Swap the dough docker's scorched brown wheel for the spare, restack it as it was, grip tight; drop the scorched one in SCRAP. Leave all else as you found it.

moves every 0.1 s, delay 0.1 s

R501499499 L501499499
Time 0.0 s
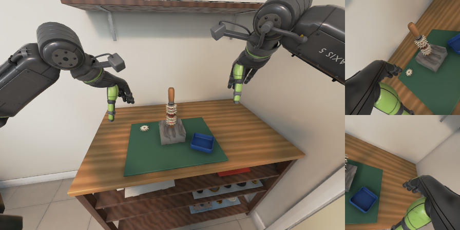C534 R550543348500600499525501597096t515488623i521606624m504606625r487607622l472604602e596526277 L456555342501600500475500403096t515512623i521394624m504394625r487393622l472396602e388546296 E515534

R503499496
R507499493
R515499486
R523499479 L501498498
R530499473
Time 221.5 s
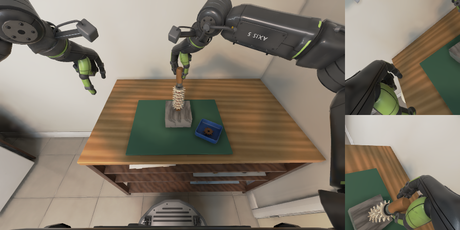C549 R507567363501600500439501579025t515526624i524566625m507566625r490540565l479539559e585527303 L438559337500600500501500400047t515496623i515411624m506456574r490459566l478461560e378539276 E500549

R501500499500501501500t500507498i499497499m500497499r500500498l500500499
R501499498500524500500t501512497i499494498m500495498r500500497l501500497
R501499498500540500500t501513497i499493498r500500497
R500499499500549500500t502513497i499492498m499493498r500500497l501501497
R500499499500553500500t502513497r500500497
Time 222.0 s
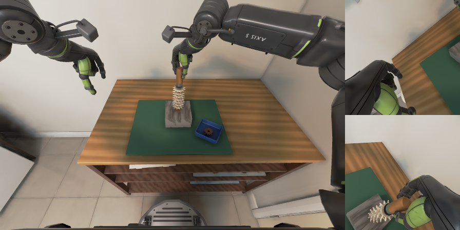C549 R507567363500600500466500594022t514528624i524566625m507565625r490540563l479539557e584525303 L438559337500600500501500400047t515496623i515411624m506456574r490459566l478461560e378539276 E500549

R500499500500555500500r500500497l500500498
R501499500500556500500t503514496r500500497l500500498
R501499499500556500500
R501499499500556500500m500495498r500501498l500501498
R501499499500555500500
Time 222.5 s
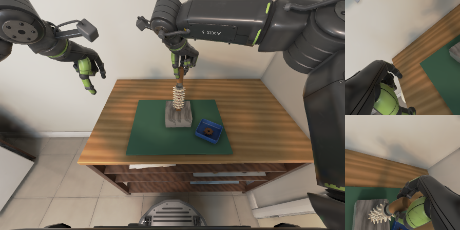C549 R507567363500600500563500578022t514528624i524565625m506564625r490540559l479540553e562517306 L438559338500600500501500400047t515496623i515411624m506456574r490459566l478461560e378539276 E500549

R501499499500553500500t502513497e444518504
R501499499500536500500t501506499i500497499m500498499
R501499498499513500500t501500500i500501500m500501500r500499501l500499501
R502499498499486500500t501498500i500503500m500502500
R502499499500462500500t501496500i500505500m500504500e535483497
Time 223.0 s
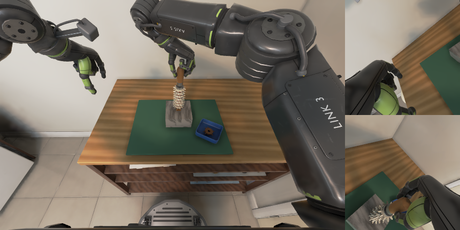C549 R507567363501600500596500529024t513526624i524566625m506565625r491540558l479540553e542522307 L439559337500600500501500400047t515496623i515411624m506456574r490459566l478461560e379538276 E500549

R502499499500450500500t501495500i500505500m500507500r500500502l500500502
R502499498499446500500t501496500
R501499498499445501500m500503500r499501504
R500499498500445501500t501500500r500500504l500500502
R500500499500445500500t500501500r500500504
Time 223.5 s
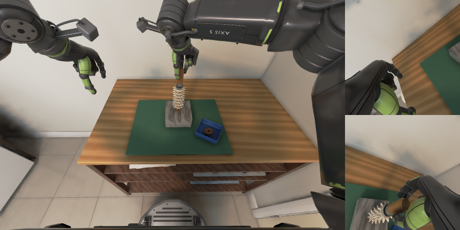C549 R507567363500600499531500595036t515521624i524571625m506572625r490540562l478540555e566516305 L439558337500600500501500400047t515496623i515411624m506456574r490459566l478461560e379538276 E500549

R501499499500445500500t500502500i500499500m500499500r500500503l501499504
R501499499500447501500t500505500i500496500m500495500
R501499500500451501500t500505500i500496500
R501499500500460501500t500505500i500495500m500495500
R501499500500479501500t500502500i500499500m500499500
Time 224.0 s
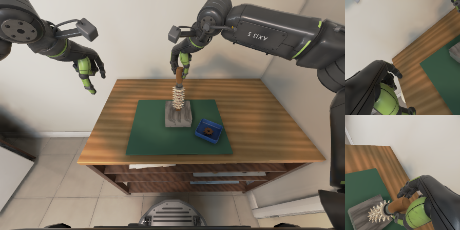C549 R507566363501600500439500579027t515526624i524568625m506568625r490540566l479539559e585527303 L438558337500600500501500400047t515496623i515411624m506456574r490459566l478461560e378539276 E500549

R501499499500501501500t500504499i499498499m500498499
R501499498500524500500t500510498i499496499m500496499r500500497l500501498
R501499498500540500500t501513496i499494498m500494498l501500497
R500499499500548500500i499494499r500500497l501500497
R500499499500553500500t502513497i499492499m500494498r500500497l501500497
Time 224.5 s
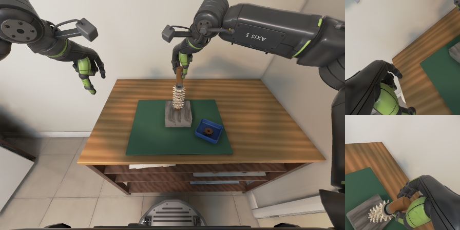C549 R507567363500600500466500594022t514529624i524566625m506565625r490540563l479539557e584525303 L438558337500600500501500400047t515496623i515411624m506456574r490459566l478461560e378539276 E500549

R500499500500555500500r500500497
R501499500500556500500r500500497l500500498
R501499499500556500500t503513496r500500497l500500498
R501499499500556500500
R501499499500555500500
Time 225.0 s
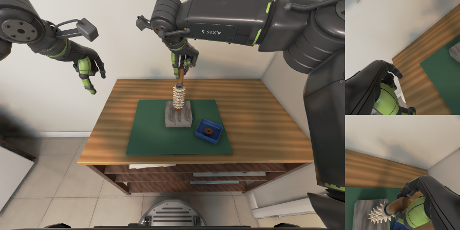C549 R507567363500600500563500578022t514528624i524565626m506565625r490540559l479539553e562517306 L438558338500600500501500400047t515496623i515411624m506456574r490459566l478461560e379539276 E500549

R501499499500553500500i499494498r500501498l500501499e444517504
R501499498499538500500
R501499498499517500500
Rt504514496r499501499l500501499
hold
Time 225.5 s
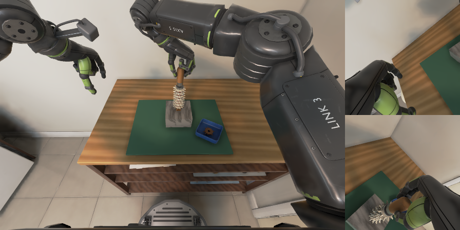C549 R507567363500600500597500524022t514528624i524565625m506565625r491541557l479540552e541522307 L439559337500600500501500400047t515496623i515411624m506456574r490459566l478461560e379538276 E500549

hold
Rt503514497r500502499l500501500
R501498499500499500500t502509498i499496499m500497499r500501500
R502499499500498500500t500502500i500499500m500499500r500499500l500499500
R502499499500491501500t500498500i500501500m500501500l500499500
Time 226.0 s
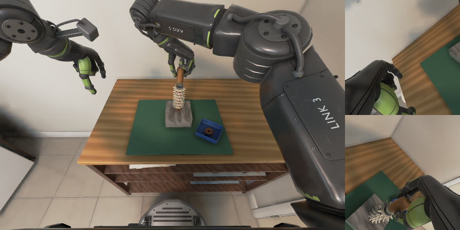C549 R507567363501600500597499525022t515528624i524566625m506565625r490542556l478542551e540522307 L439558337500600500501500400047t515496623i515411624m506456574r490459566l478461560e379538276 E500549

R501499500500472501500t500497500i500503500m500504500
R501499499500455500500t500496500i500505500m500505500e542480495
R502499498500447500500
R502499498500445500500t500498500
R501499498500445500500e553509497
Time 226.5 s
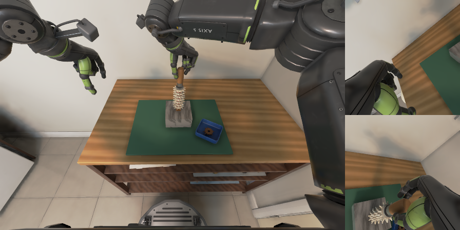C549 R507567363500600500559500581032t515523624i524571626m506570625r490541556l478541551e557516305 L439559337500600500501500400047t515496623i515411624m506456574r490459566l478461560e379539276 E500549

R501499499500445500500
R501500500500445501500m500501500r500500503l501499502
R501499499500446501500t500506500i500494500m500496500r500499510l501498508
R501499499500449501500t500505500l501499508
R501499500500453501500t500505500i500494500m500495500
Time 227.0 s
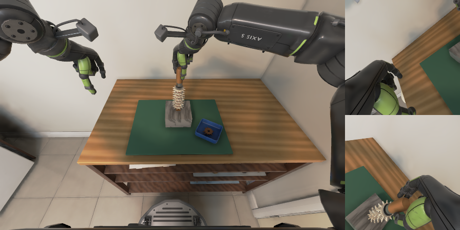C549 R507567363501600500461500592028t515525624i524568626m506568625r490540563l479539556e582523303 L438558337500600500501500400047t515496623i515411624m506456574r490459566l478461560e378539276 E500549

R501499500500469501500i500498500m501500500
R501499500500490500500t501507498i499496499m500498499r500501499l500500499
R501499499500513500500t501513496i499494498m500496498r500500497l501500497
R501499498500533500500t501513496i499493498m500495498
R500499498500545500500t502514497i499492498m500494499r500500497l501501497
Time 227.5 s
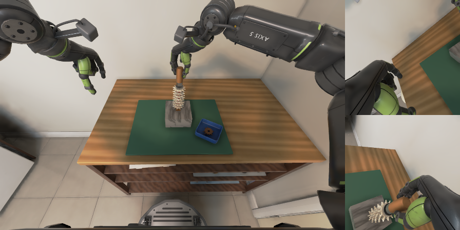C549 R507567363500600500443500582022t514529624i524566626m506566625r490540564l479539557e586529304 L438559337500600500501500400047t515496623i515411624m506456574r490459566l478461560e378539276 E500549

R500499499500551500500t502513497m500494498r500500497
R501499500500555500500r500500497l500500498e461476503
R501499500500556500500r500500497l500500498
R501499500500556500500
R501499499500556500500t503513497r500501497l500501498
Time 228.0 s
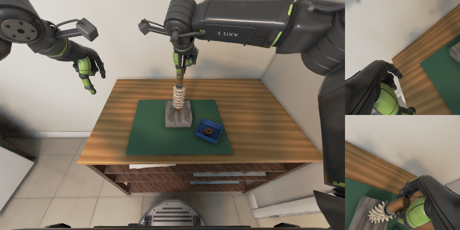C549 R507567363500600500536500593022t514528624i524565625m506565625r490540560l479540554e570517305 L438558338500600500501500400047t515496623i515411624m506456574r490459566l478461560e378539276 E500549

R501499499500555500500
R501498499500554500500t504514496l500501498e444516506
R501498499500547500500t503509498i499495499m500497499l500500499
R501499498500525500500t501502500i500499500m500499500r500500501l500500501
R502499498499499500500t500499500i500502500m500501500
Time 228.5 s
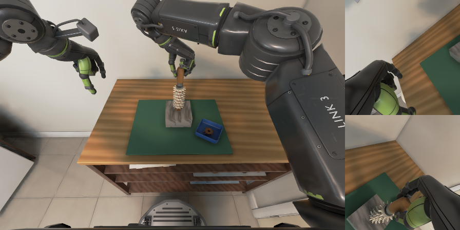C549 R507567363500600500596500527022t513528624i524565626m506565625r490541557l478541552e543521307 L439559337500600500501500400047t515496623i515411624m506456574r490459566l478461560e379538276 E500549

R502499499499473500500t500497500i500504500m500503500
R502499499500455500500t500495500i500507500m500506500r500500501l500499501e541480495
R502499498500447500500t501495500i500505500m500506500r500500503l500500502
R501499498499446500500t502497500m500503501r500500504l500500503e553498496
R500500499499445500500i499500500r500500504l500500503
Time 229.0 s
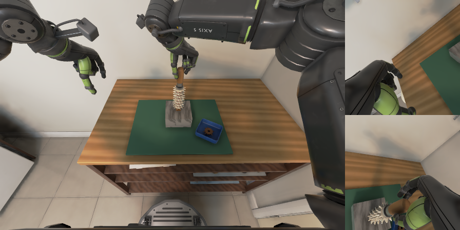C549 R507566363501600500559500581035t514522625i524572626m506572625r490541560l478541554e557515305 L439558337500600500501500400047t515496623i515411624m506456574r490459566l478461560e379538276 E500549

R500500499500445501500t501500500r500501503
R501499499500445501500r500500502l500500502
R502499499500445501500t500506500i500494500m500494500r500499503l501499503
R501499499500449501500
R501499500500453501500t500505500i500494500m500494500
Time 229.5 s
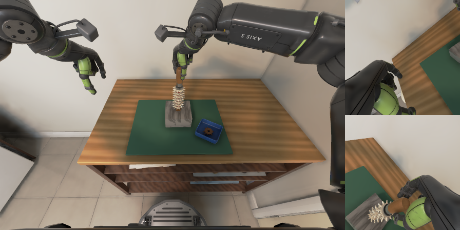C549 R507567363501600500461501592029t515524625i524569626m506569626r490540565l479540559e582523303 L438559337500600500501500400047t515496623i515411624m506456574r490459566l478461560e378539276 E500549

R501499500500469501500i500498499m500498499
R501499500500490501500t500507498i500496498m500497498r500500499l500500499
R500499498500513500500t501512497i499494498m500495498r500500497l500500497
R501499498500533500500t501514496i499493498m500495498
R500499498500545500500t502511497r500500497l501500497
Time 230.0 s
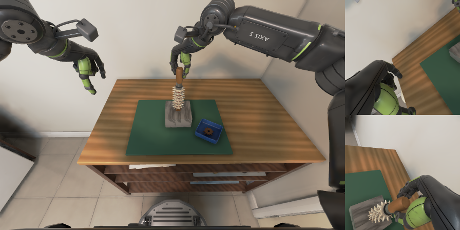C549 R507567363500600500443500582022t514528624i524566625m506564625r490540564l479539557e586529303 L438559337500600500501500400047t515496623i515411624m506456574r490459566l478461560e378539276 E500549

R500499499500551500500t502509498i499493499r500500497
R500498499500555500500t503510498r500500497l501501498
R501498500500556500500t503512497i499492498m499495498r500500497l500500498
R501499500500556500500t503513497r500500497l500500498e447487505
R501499499500556499500l500500498
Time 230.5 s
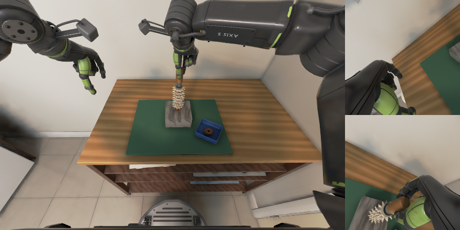C549 R507567363499600500536501593021t514527624i524565625m506563624r491540560l479540554e570518305 L438559337500600500501500400047t515496623i515411624m506456574r490459566l478461560e378539276 E500549

R501498499500556499500t504514496m500496499r499501498l500501498
R501498500500555500500e444518506
R501498499500547500500
R502499499500527500500r500501499l500501499
hold
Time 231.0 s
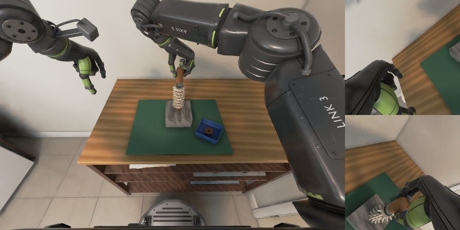C549 R507567363500600500596500527021t513527624i524565625m506563624r490541557l479541552e543521307 L439559338500600500501500400047t515496623i515411624m506456574r490459566l478461560e379539276 E500549

hold
Rt505514496r500502499
Rt503509498i499495499m500498499r500501500
R501498500499498500500t501502500i500499500m500499500r500499500
R501498500499491500500t500499500i500502500m500502500
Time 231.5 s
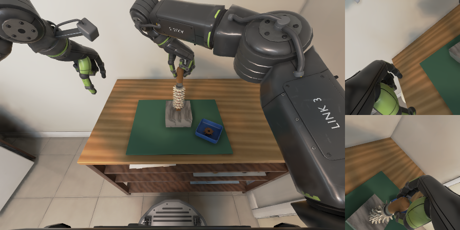C549 R507567363501600500597499524022t514527624i524565625m506563624r490542556l478542551e541522307 L439558338500600500501500400047t515496623i515411624m506456574r490459566l478461560e379538276 E500549

R502499500500472501500t500497500i500504500m500504500
R502499499500454501500t500495500i500506500m500507500r500500501l500500501e545479495
R502499498499447500500t501495500m500507500r500498503l500499504
R501499497499445500500t501498500r500499506l500499503
R501499498500445501500t501500500m500502501r500500504l501498505
